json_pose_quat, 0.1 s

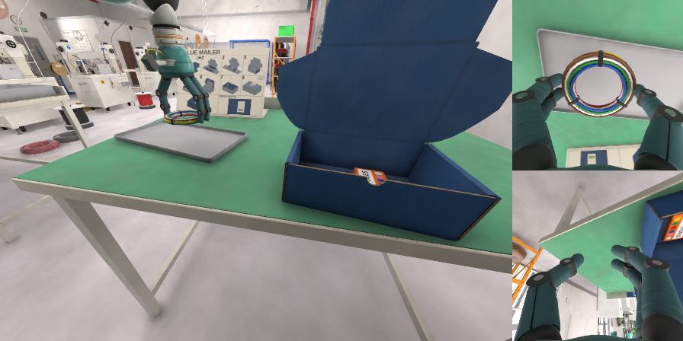R 431 -260 164, 41 -11 -91, 16 99 -5, 40, tips 0 -29 145, 12 28 146, -12 28 146. L 533 407 93, 1 1 -100, -9 100 1, 99, tips 0 60 145, 12 -55 146, -12 -57 146. Base. Head 25 32. Camera 188 38 207, 77 36 -53, 42 -91 0
{"right": {"position": [0.431, -0.260, 0.164], "rotation": [0.213, 0.074, 0.973, -0.040], "gripper": 0.040, "thumb": [0.000, -0.029, 0.145], "index": [0.012, 0.028, 0.146], "middle": [-0.012, 0.028, 0.146]}, "left": {"position": [0.533, 0.407, 0.093], "rotation": [0.003, -0.045, 0.999, 0.005], "gripper": 0.099, "thumb": [0.000, 0.060, 0.145], "index": [0.012, -0.055, 0.146], "middle": [-0.012, -0.057, 0.146]}, "base": [0.000, 0.000, 0.000], "head": [0.435, 0.557]}

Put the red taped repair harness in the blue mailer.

{"right": {"position": [0.431, -0.260, 0.163], "gripper": 0.039, "index": [0.012, 0.027, 0.146], "middle": [-0.012, 0.027, 0.146]}, "left": {"position": [0.511, 0.362, 0.107], "rotation": [0.001, -0.045, 0.999, 0.003], "gripper": 0.084, "thumb": [0.000, 0.042, 0.146], "index": [0.012, -0.040, 0.147], "middle": [-0.012, -0.041, 0.147]}, "head": [0.433, 0.559]}
